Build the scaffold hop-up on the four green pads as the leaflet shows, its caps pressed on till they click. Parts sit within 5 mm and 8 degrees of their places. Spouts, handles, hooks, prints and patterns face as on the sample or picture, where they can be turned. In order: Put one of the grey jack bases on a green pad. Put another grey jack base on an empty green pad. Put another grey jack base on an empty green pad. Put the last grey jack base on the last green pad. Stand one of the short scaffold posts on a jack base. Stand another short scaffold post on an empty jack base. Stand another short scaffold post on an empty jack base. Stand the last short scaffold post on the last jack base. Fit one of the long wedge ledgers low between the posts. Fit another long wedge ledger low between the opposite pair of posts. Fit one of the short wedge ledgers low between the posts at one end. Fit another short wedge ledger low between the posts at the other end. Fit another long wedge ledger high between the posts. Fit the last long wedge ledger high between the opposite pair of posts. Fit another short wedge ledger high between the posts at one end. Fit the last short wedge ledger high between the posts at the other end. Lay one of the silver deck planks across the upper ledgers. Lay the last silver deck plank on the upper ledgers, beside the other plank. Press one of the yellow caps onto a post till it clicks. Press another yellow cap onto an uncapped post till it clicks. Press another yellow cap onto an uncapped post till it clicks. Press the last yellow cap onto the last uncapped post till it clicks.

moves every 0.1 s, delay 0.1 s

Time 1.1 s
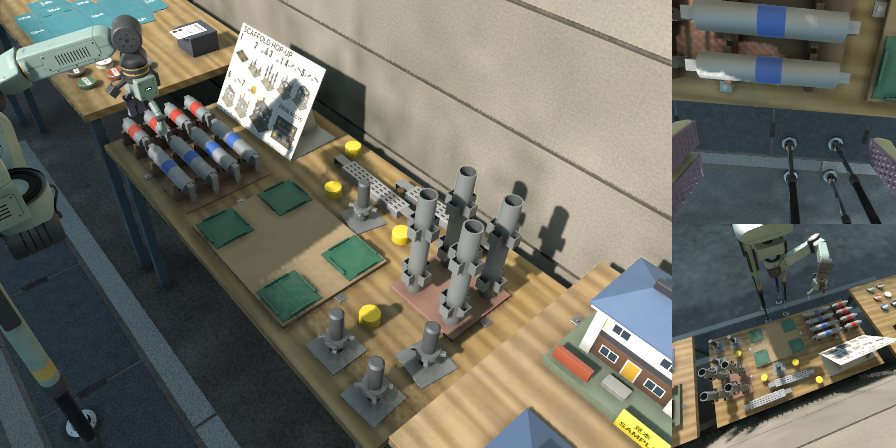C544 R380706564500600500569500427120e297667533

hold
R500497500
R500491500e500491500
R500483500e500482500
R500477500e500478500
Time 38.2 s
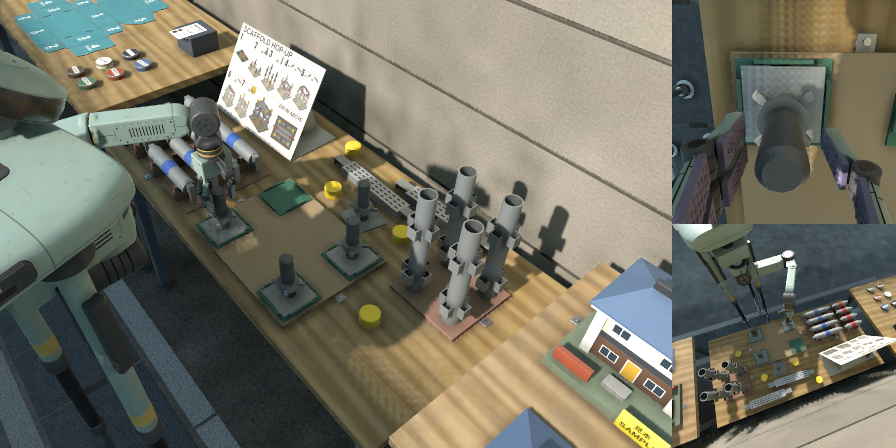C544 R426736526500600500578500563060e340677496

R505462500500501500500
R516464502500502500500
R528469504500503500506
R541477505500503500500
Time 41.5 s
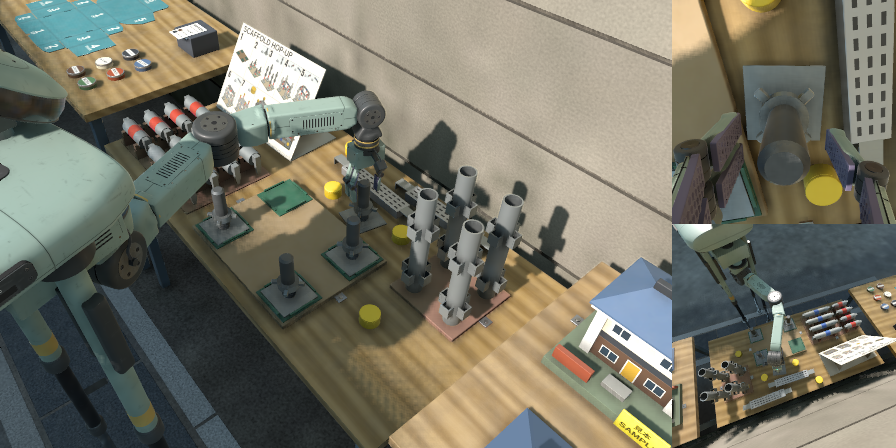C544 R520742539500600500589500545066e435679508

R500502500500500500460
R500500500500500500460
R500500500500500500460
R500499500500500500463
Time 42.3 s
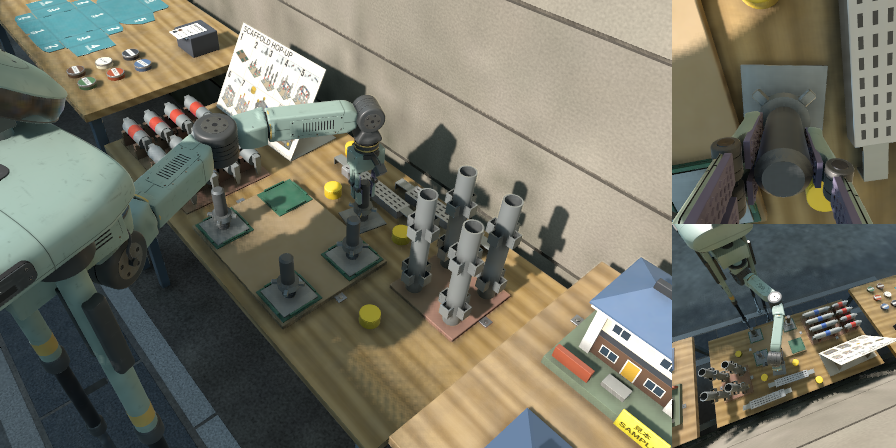C544 R520743539500600500589500545032e435680508

hold
hold
R500490500
R499480501
R494470503501499499500
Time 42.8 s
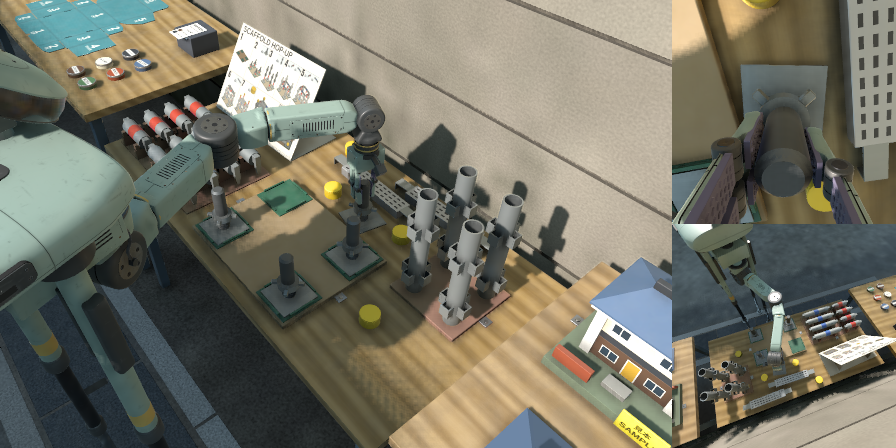C544 R520743539500600500589500545032e435680508

R485466505501497499500
R473469510502495500500
R464476514502495500500
R456483516501495499500
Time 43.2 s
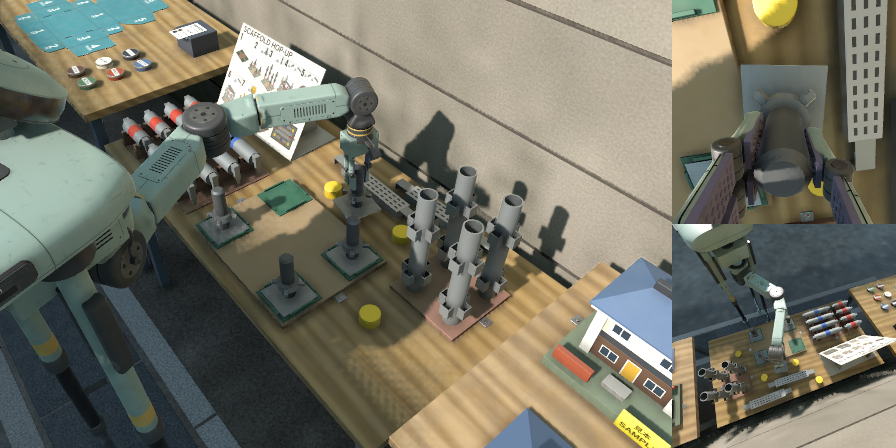C544 R514731541500600502587499549032e429673510

R454488516501495499500
R453493516501495500500
R453496514501495500500
R452500513502495500500
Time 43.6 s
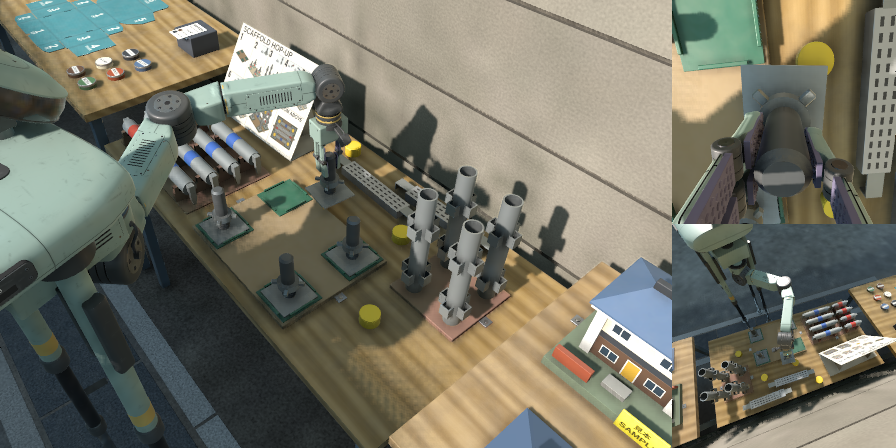C544 R495727548501600504583497555032e409670514

R452502513502495500500
R454507512501495500500
R459510511501495500500e465509499
R471511507e476510499
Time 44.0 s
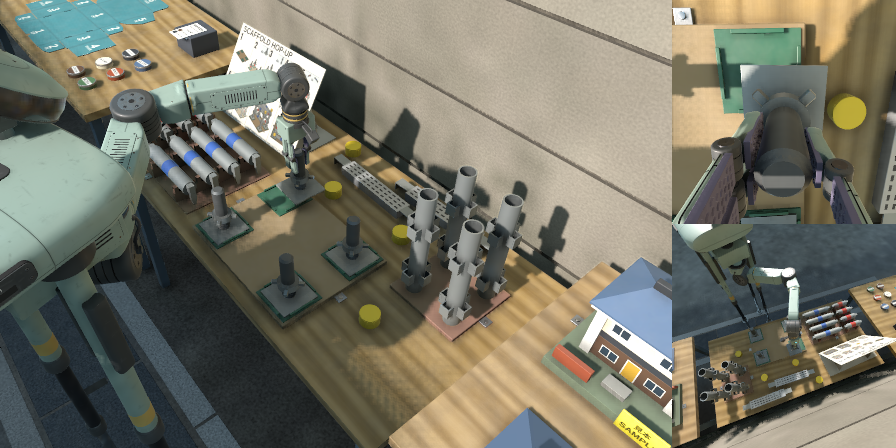C544 R474729553501600507579495561032e389670515

R481510504e485507499
R491505502e493502499
Re500499500
R500496500
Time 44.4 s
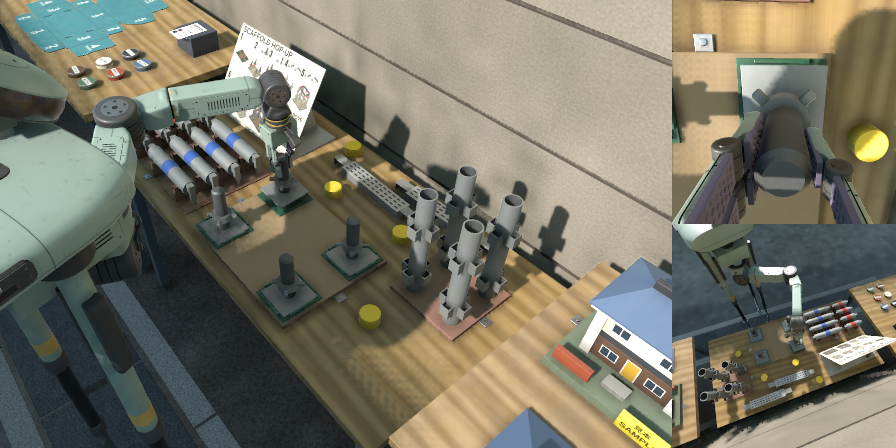C544 R465734556501600507578495563032e382674515

hold
hold
hold
R499500500
R499503500
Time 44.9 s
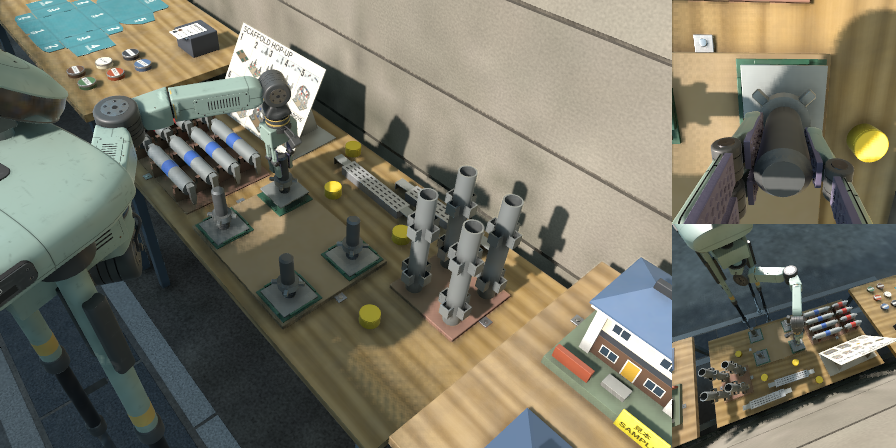C544 R465734556501600507578495563032e382673515

R500504499
R500503499
R500501497
R499500496
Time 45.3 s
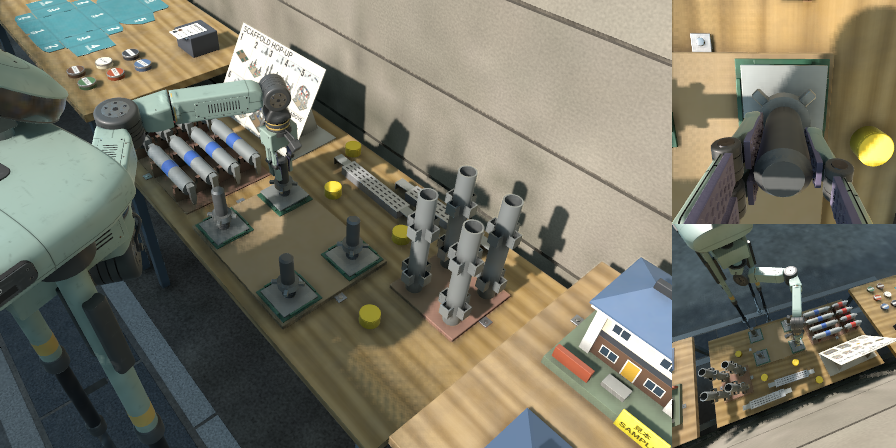C544 R465737556501600507578495563032e381675515

R500500499498500500500
R500501502496500501500
R500502504495500501500
R500502505496500501500
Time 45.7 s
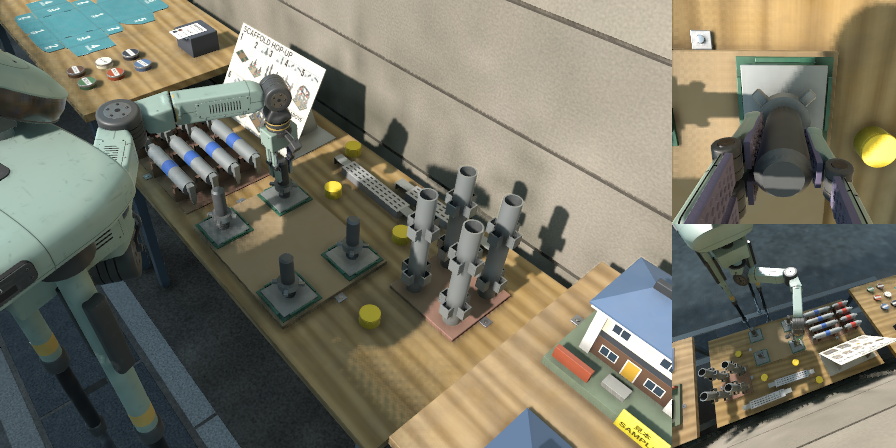C544 R465738556501600503578497563032e382676515

R500501503
R500500501499500500500
hold
R500500501500500500500
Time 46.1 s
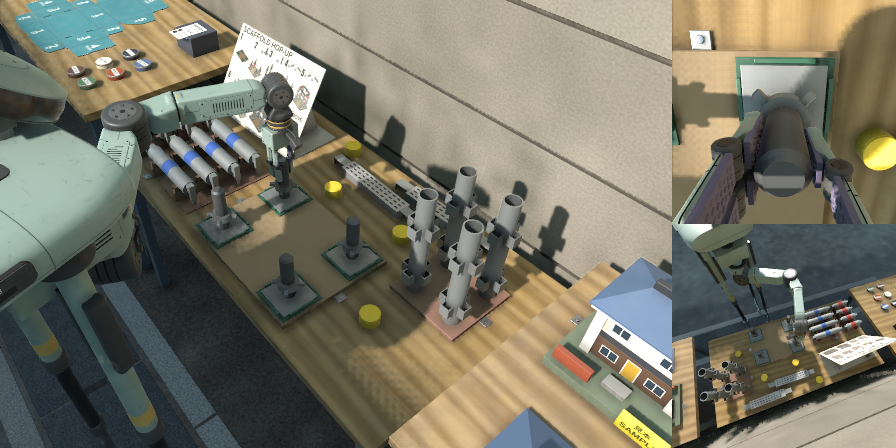C544 R465739557500600500578500563032e385677515

R500502500500500500528
hold
R500501501
hold
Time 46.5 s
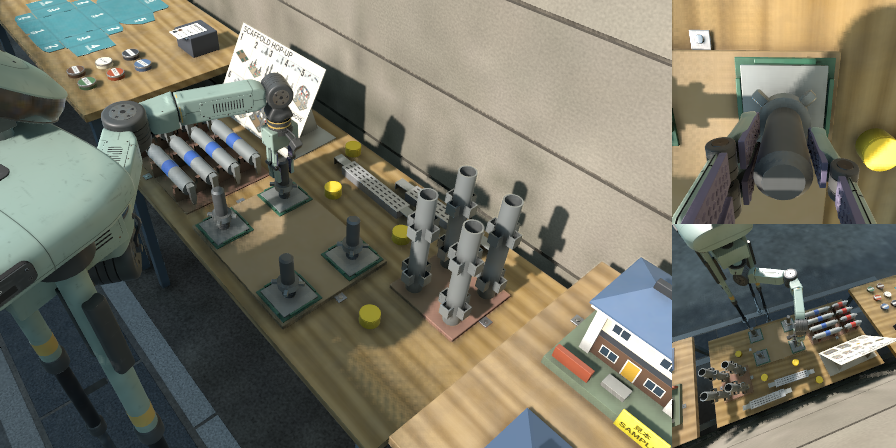C544 R465739557500600499578500563042e385677515

R500499500
hold
hold
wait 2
R500489500
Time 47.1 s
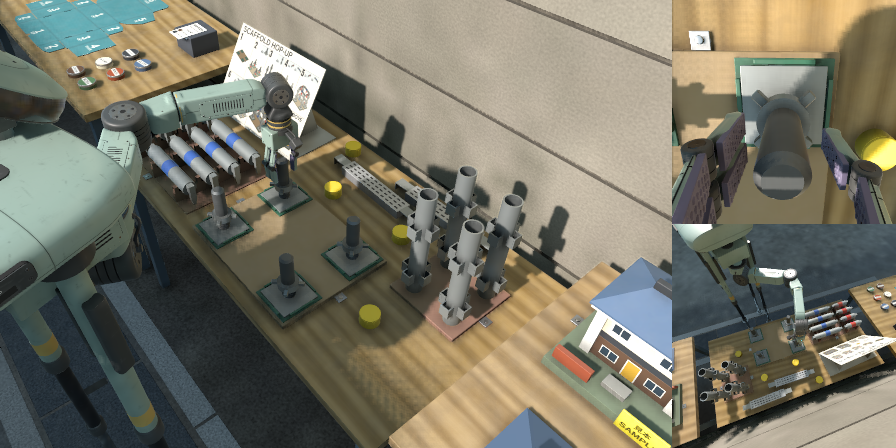C544 R465739557500600500578500563060e385677515

R500478500
R500471499
R502470497
R509471491
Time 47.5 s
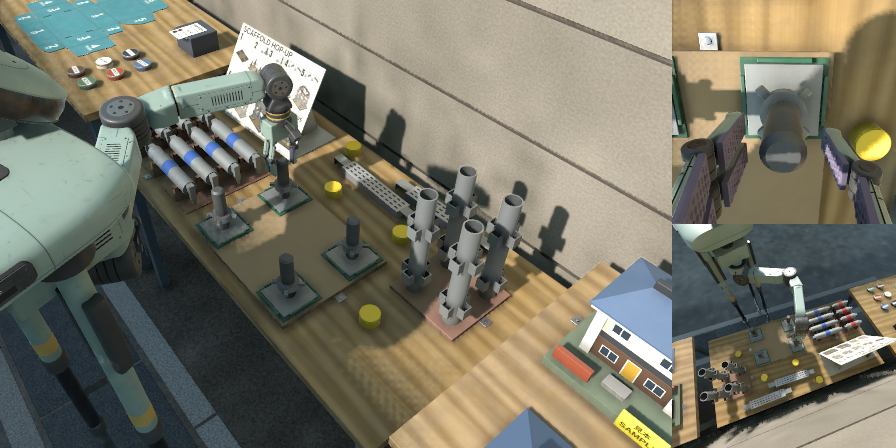C544 R465731557500600500578500563061e385673515

R517473484500500500512
R525474476
R530474470
R532476467
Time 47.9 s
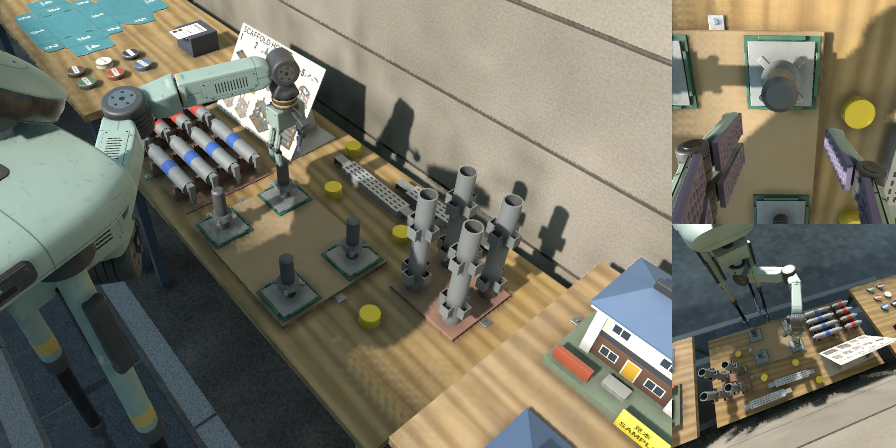C544 R472719551500600500578500563068e389667514

R533476467
R534478466
R535478465500500500500
R535479465
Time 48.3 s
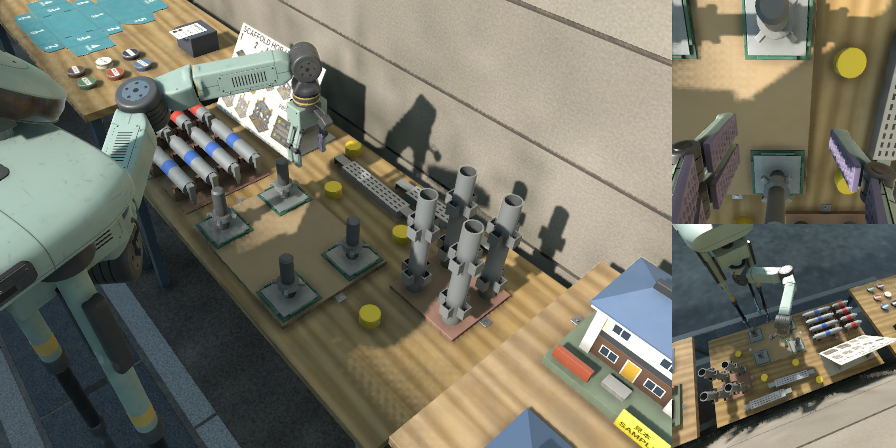C544 R486709536500600500578500563073e399660513

R535480467
R535481467
R535481467
R536481465500500500500
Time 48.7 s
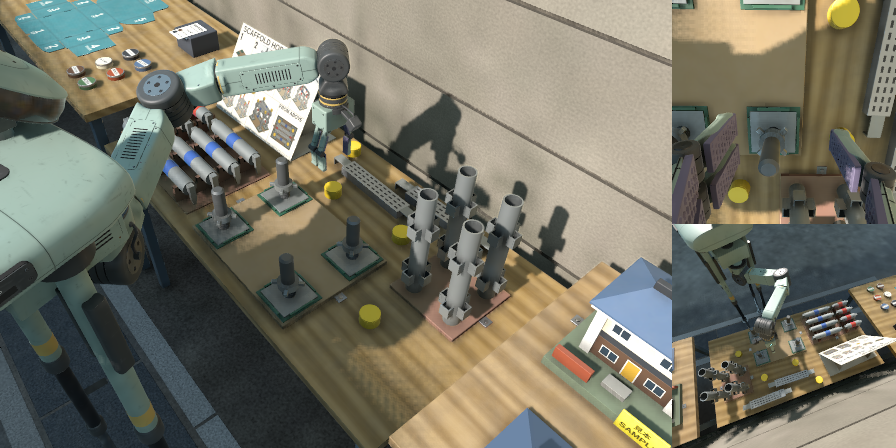C544 R501700521500600500578500563072e413655510

R535482466
R535482466
R537482465
R538483465
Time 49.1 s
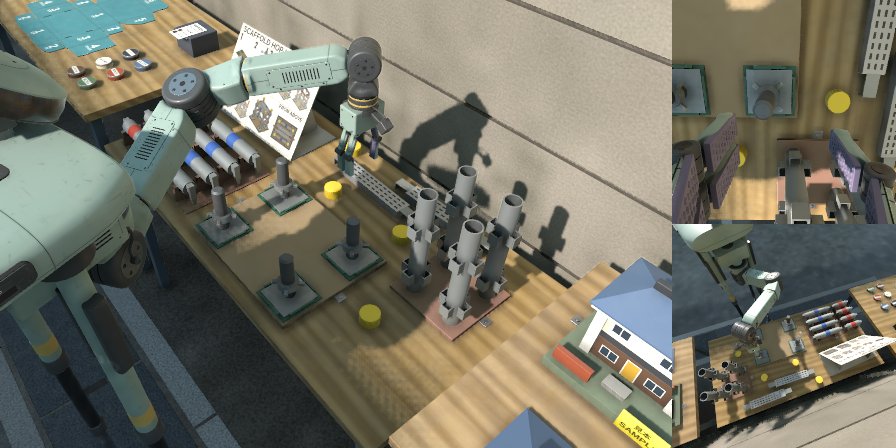C544 R517692507500600500577500563073e429651504

R536484465
R536485465
R536485465
R536487465
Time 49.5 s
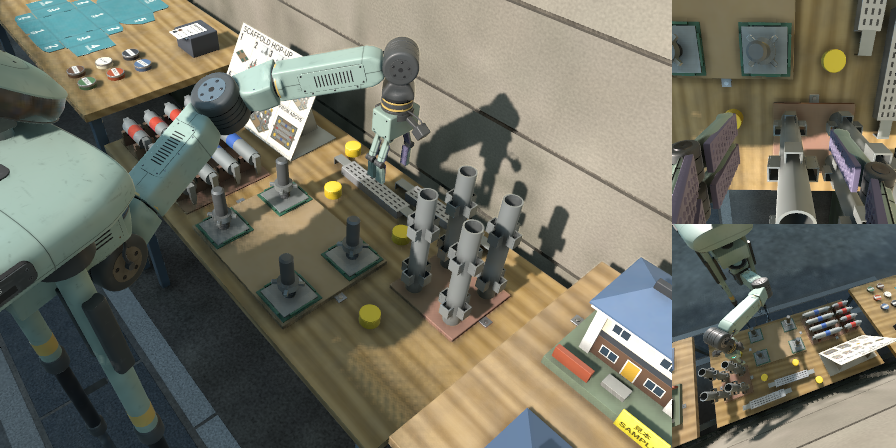C544 R533684491500600500577501563073e446648493

R533490468
R527494475
R519498482
R510500491
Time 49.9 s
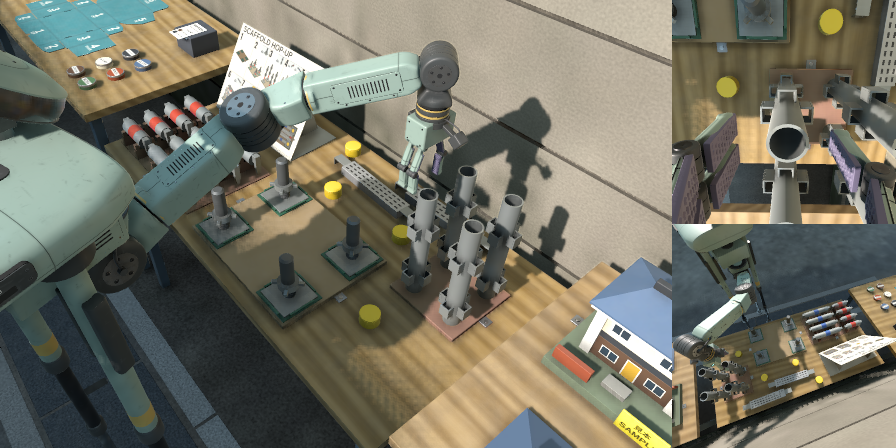C544 R547680478499600500578501563072e462647477

hold
hold
hold
R500509500
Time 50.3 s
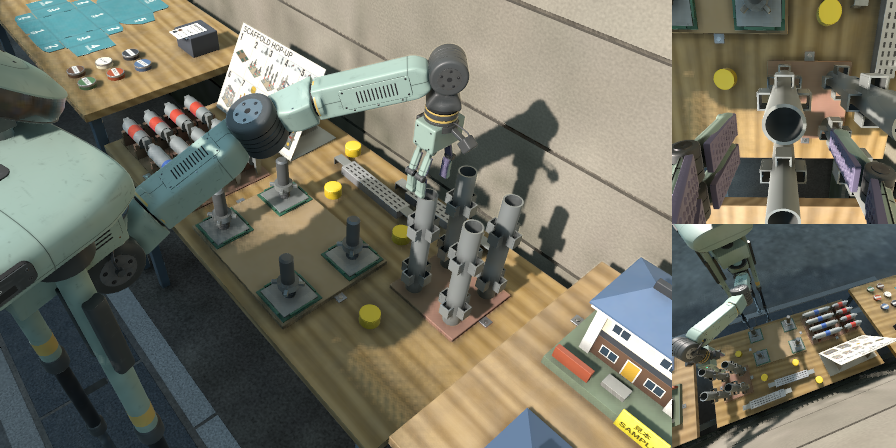C544 R550680475500600500577500563073e464648474

R500518499
R500526500
R500530500
R500531500
